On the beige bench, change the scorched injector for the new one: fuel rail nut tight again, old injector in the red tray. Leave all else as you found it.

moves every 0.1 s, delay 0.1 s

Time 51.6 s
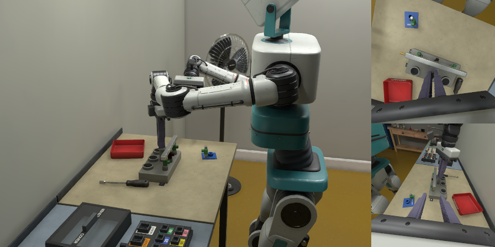C522 R495664687481557420403500523044e577650726 L474682637500600500537500407007e491611564

L500499501500442500500
L500499501500442500500
L500499501500442500500e502508501
L500499501500442500500
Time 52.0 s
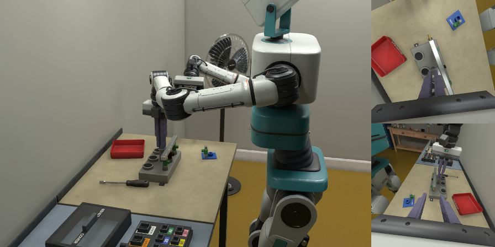C522 R495664687481557420403500523044e577650726 L474682637500600500598500479007e492614564

L499499501500442500500
L499498501500442501500
L499498501500442501500
L499498501500442501500
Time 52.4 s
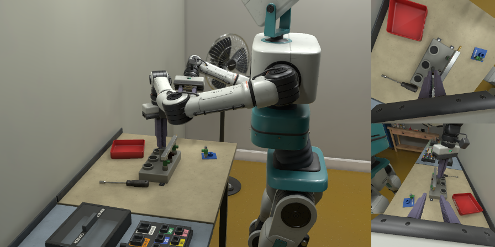C522 R495664687481557420403500523044e577650726 L474682637501600500579499561007e493617564

L499498501500442501500e503509502
L499498501500442501500
L499498501500442500500
L499498501500442500500
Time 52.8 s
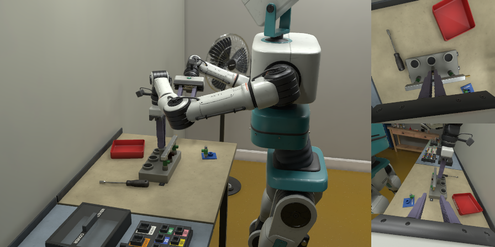C522 R495664687481557420403500523044e577650726 L474682637500600500515500599007e494620565

L499498501499442500500
L499498500499442500500
L499498500500441500500
L499498500500442500500e505511506
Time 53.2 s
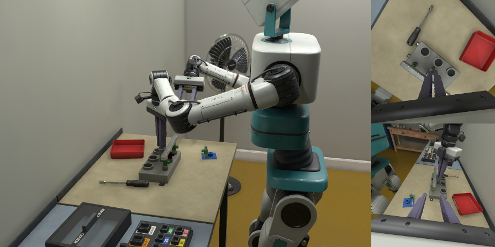C522 R495664687481557420403500523044e577650726 L474681637500600501426500567007e495624566

L500500500499455500500
L501501500499478500500
hold
hold
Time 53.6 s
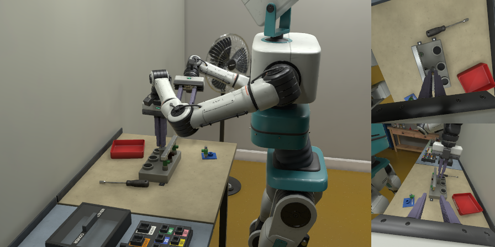C522 R495664687481557420403500523044e577650726 L474681637500600500405500532007e497627567

R499502496 L500495500
R497503490 L500490500
R495506481e495508491 L500482499
R493508472e493511487 L499478497500501500500
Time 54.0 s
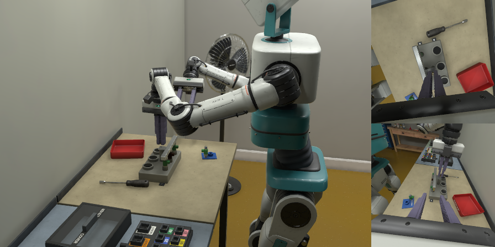C522 R493666682481557420403500522044e576652724 L474677637500600500405500533007e496625567

R491511463e492512485 L498481488500507500500e493487488
R490513459e491511483 L497489476500514500500e491485474
R490511462e491510484 L494498462500522500500e491483459
R492509468500500500500e492508486 L493504452500528499500e495488450
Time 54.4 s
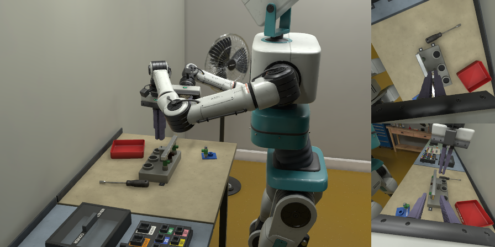C522 R490670668482557420402500522044e574656719 L473671630499600500411499546007e493621561

R495506478 L493506446500532499500
R497504488 L492505444500533500500
R498502495 L492506444499533500500
L492506444499534499500
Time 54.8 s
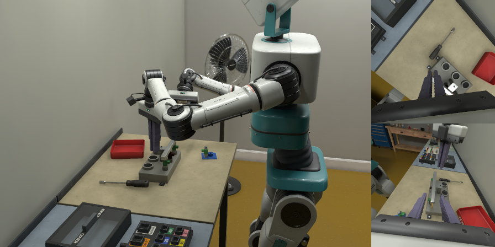C522 R487673659482557420403500522044e571658715 L469674603499600500448499585007e495617533

R500501499 L492506444499534499500
L492506445500533500500
L493505451500529500500
L494504461500524500500
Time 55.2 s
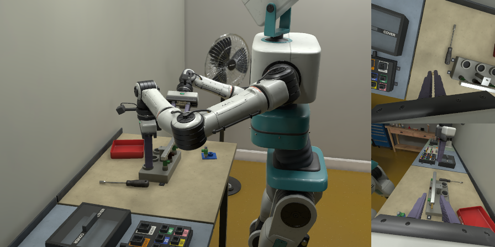C522 R487673659482557420403500522044e571658714 L466676582500600500488500599007e500616518

L496502474499516500500
L498501485499509500500
L499501493500505500500
L499500497
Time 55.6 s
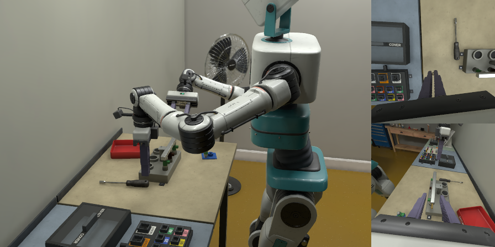C522 R487673659482557420403500522044e571658714 L465677572500600500510500599007e505614509

hold
L500500500
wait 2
R500502496500500500497
R499505492500500500494 L500500500
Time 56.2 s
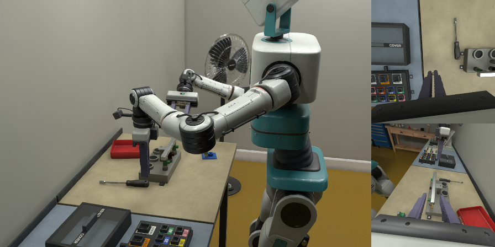C522 R487673658482557420403500522044e571658714 L465677572500600500510500599007e505614509

R497510485
R495514481
R496514481
R496512484
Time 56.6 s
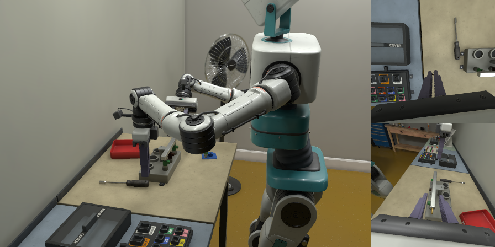C522 R486678651482557420402500522038e570661710 L464677572500600500510500599007e505614509

R497508488
R498504493
R499502497
hold
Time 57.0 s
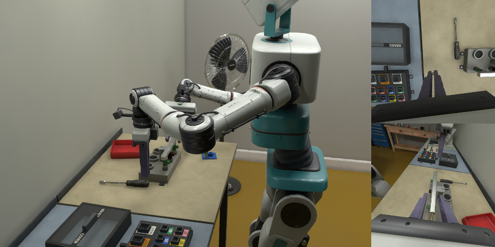C522 R485681648482557420403500522038e570662709 L465677572500600500510500599007e505614509

hold
R501500501500500500462
hold
hold
hold
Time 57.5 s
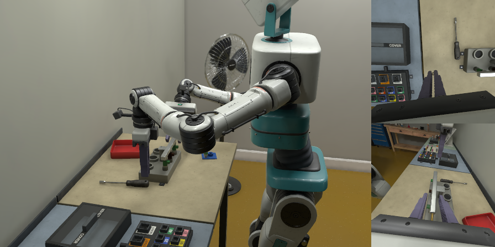C522 R485681648482557420403500522036e570662709 L465677572500600500510500599007e505614509

hold
hold
hold
R500502500498500500500
R500503501496500501500
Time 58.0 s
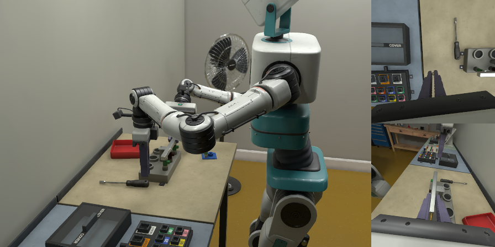C522 R485681648482557420403500522017e570662709 L465677572500600500510500599007e505614509

R500504501495500501500
R500504500494500501500
R500505500496500501500
hold
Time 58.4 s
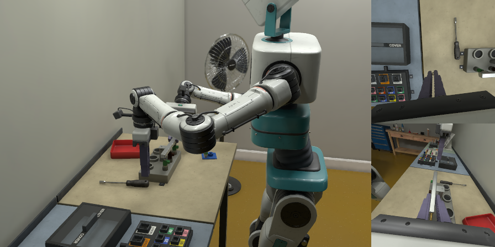C522 R485681648481553417402500522017e571662708 L465677572500600500510500599007e505614509

R500505500499500500500
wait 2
R500503500
R500500500
R500497500
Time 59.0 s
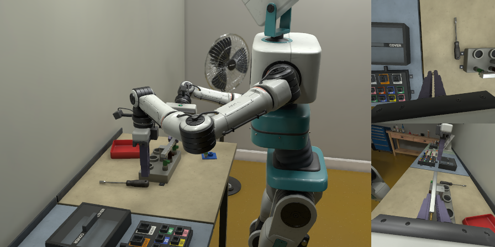C522 R485681648481552417402500522017e571662708 L465677572500600500510500599007e505614509

R500494499
R500491500e499501497
R500488500e498500498
R500487499500500500500
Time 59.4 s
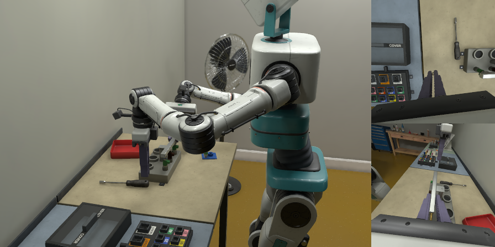C522 R485679648481552417402500522017e571662708 L464677572500600500510500599007e505614509

R500486499502500500500
R500491500503500499500
R500493500
R500495500
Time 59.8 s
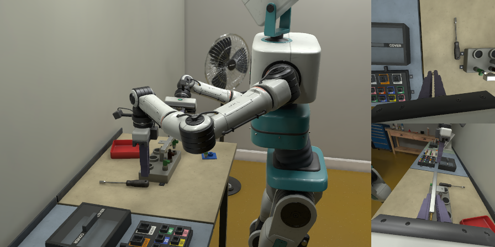C522 R485675648481555419402500522017e569661709 L464677572500600500510500599007e505614509

R500496500
R500498500500500500500
hold
hold
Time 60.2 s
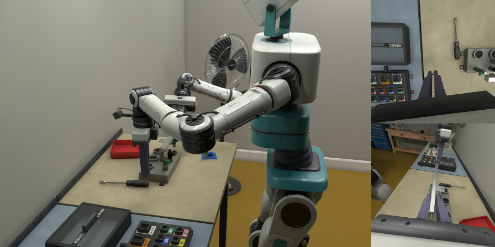C522 R485673648482556419402500522017e568661709 L464677572500600500510500599007e505614509

R495498502
R489496505
R480493509500500500500
R471491514
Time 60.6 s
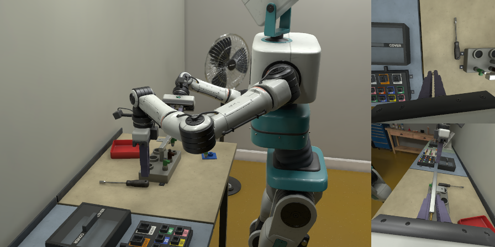C522 R482672649482556419402500522017e563659710 L465677572500600500510500599007e505614509

R463491520501500500500
R460493525501501500500
R466499528501501500500e471482499
R478508528502501500500
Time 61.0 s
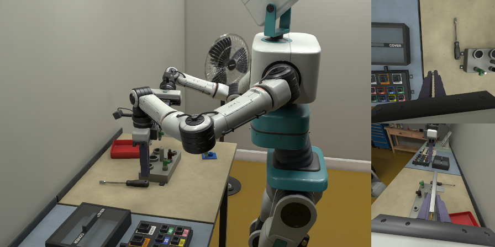C522 R466669659483557420402501522017e549650710 L464677572500600500510500599007e505614509

R497520524
R513530519501501500500
R523534511501500500500
R525531505
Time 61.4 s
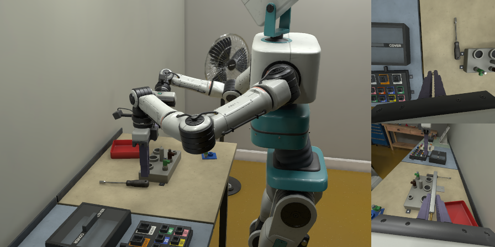C522 R466679668482559421403501523017e554652712 L464677572500600500510500599007e505614509

R517525501
R508518500500500499500
R502511500
R500506500
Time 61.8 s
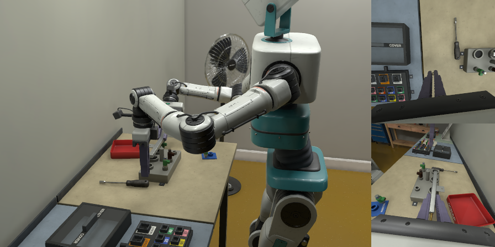C522 R473689669483560422403501522017e559655713 L464677572500600500510500599007e505614509

R500503500
hold
R500501500
R500501500
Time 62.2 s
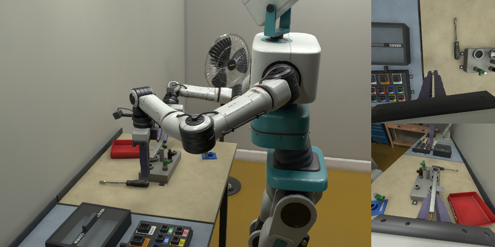C522 R472691669483560422403501522017e559655712 L464677572500600500510500599007e505614509

hold
hold
R500501500501500500521
hold
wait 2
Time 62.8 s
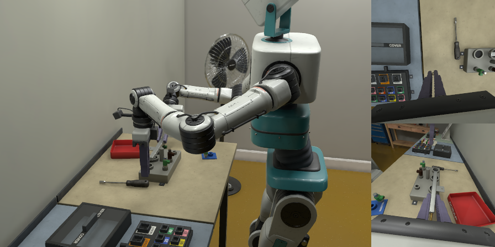C522 R472691668482559421402501522017e559655712 L465677572500600500510500599007e505614509

hold
hold
hold
hold
R501497504
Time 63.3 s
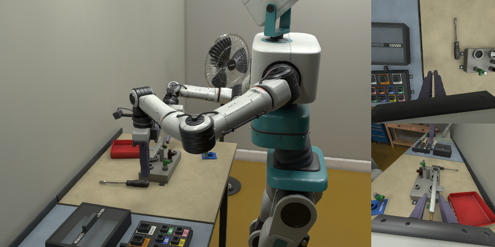C522 R472691668483560422402501522038e559655712 L465677572500600500510500599007e505614509

R502492509
R504486517e501496506
R505482521500501500500
R506481516502505498500
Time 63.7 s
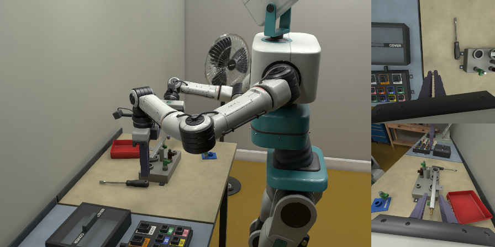C522 R474686675482560422403501523038e560653715 L464677572500600500510500599007e505614509

R506482507504509496500
R504485497505513494500
R503489490505515494497
R503491486505515494500
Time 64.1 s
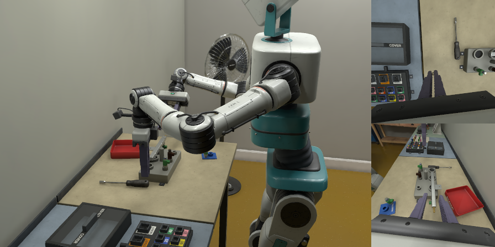C522 R476679676475566429407505538038e565653718 L465677572500600500510500599007e505614509

R504491485505515494500
R505493484505516495500
R506494482505516495500e507508494
R506495480504516496500
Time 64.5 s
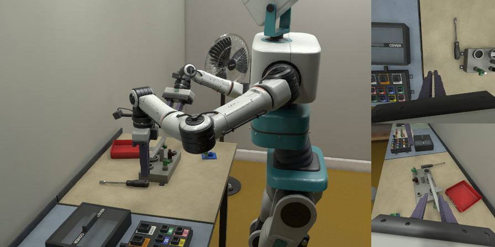C522 R478676668464575444421508561035e570656717 L465677572500600500510500599007e505614509

R506496479504517496500
R507497478503517497500
R507498478503517497500
R507500477503517498500
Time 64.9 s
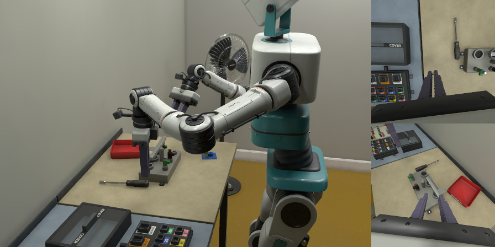C522 R481674658455579459440507580035e570660712 L465677572500600500510500599007e505614509

R506500477503517498500
R507501478502518499500
R507501479502518500500e494509478
R507503479502517500500e491505483
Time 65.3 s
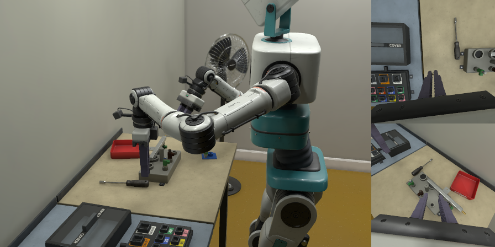C522 R484675649447581475463505593035e568664702 L465677572500600500510500599007e505614509

R506503480502517500500e484498491
R506503480501517501500e467480514
R506504481501517502500e449461529
R506508486501517501500e443452522
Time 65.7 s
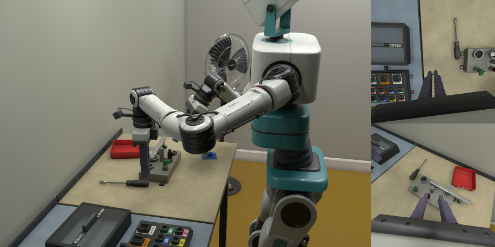C522 R487676639441580492488502599035e554656706 L465677572500600500510500599007e505614509

R506509489501517501500e447456504
R505509490501517502500e455465489
R505509491501517503500e464476479
R503507493500513503500e477486480
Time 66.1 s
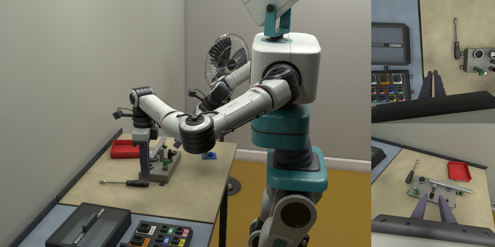C522 R489680635438578509514500599035e534641703 L464677572500600500510500599007e505614509

R502504496500508502500e488493487
R501502498500504500500e493495493
R501502499e495495497
Re496494500
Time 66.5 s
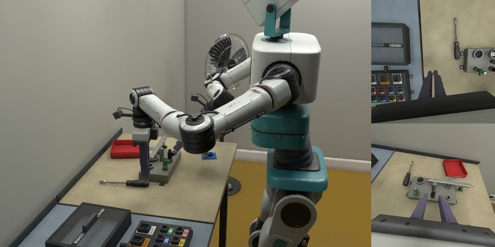C522 R489681634437577514522500598035e530638699 L465677572500600500510500599007e505614509

R500500500500500500500e495493500
Re497495500
hold
hold
